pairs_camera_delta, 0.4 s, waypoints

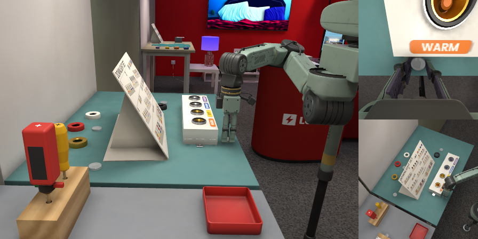R 166 54 1013, -2 94 34, 0 -34 94, 34. Base. Camera 413, 3 -94 -34

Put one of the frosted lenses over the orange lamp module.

position x=-3 y=-80 z=-28 grip=-6 | base forward=+0 left=+0 turn_left=+0.0
